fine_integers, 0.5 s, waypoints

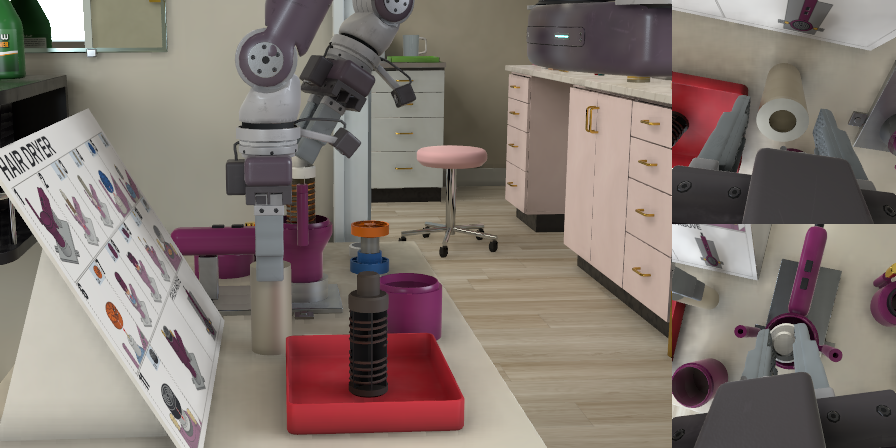R 461 -16 201, 49 21 -85, 39 -92 0, 20. L 504 177 100, 0 0 -100, 0 -100 0, 60. Base. Camera 499 1253 361, -6 -98 -20, -100 7 0
46087,-1578,20089,-28561,-5751,-8248,2032,50357,17686,10049,-31393,54,-57,6041,0,0,0

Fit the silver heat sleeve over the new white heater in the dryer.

45991,-1637,14842,-28550,-5753,-8274,0,50309,17683,9792,-31395,54,-94,6041,-9,8,2
